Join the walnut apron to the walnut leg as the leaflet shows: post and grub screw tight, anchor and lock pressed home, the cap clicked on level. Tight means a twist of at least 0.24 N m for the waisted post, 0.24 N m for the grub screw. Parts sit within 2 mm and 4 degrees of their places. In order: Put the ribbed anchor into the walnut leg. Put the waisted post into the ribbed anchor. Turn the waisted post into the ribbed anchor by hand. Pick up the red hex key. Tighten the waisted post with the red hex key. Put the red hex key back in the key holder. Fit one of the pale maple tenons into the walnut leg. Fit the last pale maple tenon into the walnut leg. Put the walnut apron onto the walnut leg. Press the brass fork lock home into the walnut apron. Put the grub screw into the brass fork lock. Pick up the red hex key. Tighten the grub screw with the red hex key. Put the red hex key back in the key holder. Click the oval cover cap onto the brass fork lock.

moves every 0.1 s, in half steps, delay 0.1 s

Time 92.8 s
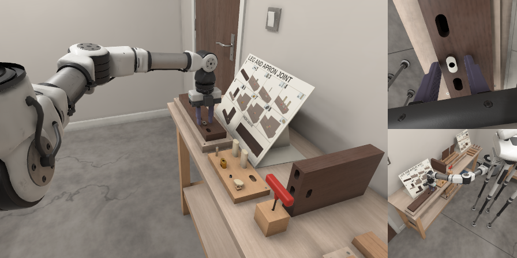C531 R507605449500600499595500530035e435535398

R512462451
R518480425
R520490407
R523496395500502500500
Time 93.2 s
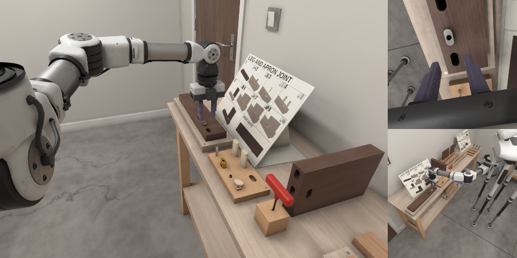C531 R510596437500600500595500530035e430528397

R524498393
R521504405
R518516425
R511528449
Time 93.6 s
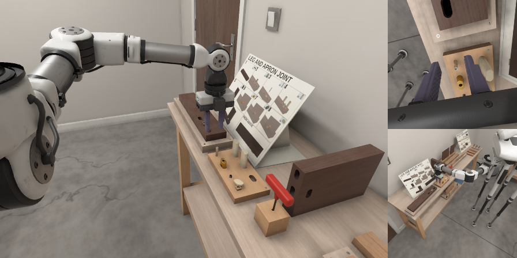C531 R515597417500600500596500530035e429526396

R506530472
R504522491
hold
hold
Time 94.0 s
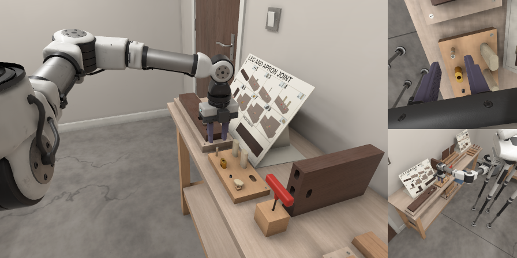C531 R516602412500600500595500530035e429528397

hold
R500508500
R500516500
R500528500501498498500
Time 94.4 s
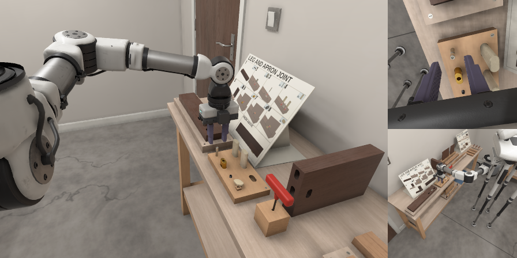C531 R516603411500600499596501530035e429529397

R500536500
R498540499
R500540500
R500532500
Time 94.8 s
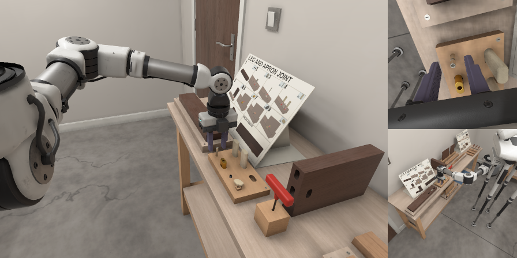C531 R516610411500600500595500530035e429532397

R501522498
R500510500
hold
hold
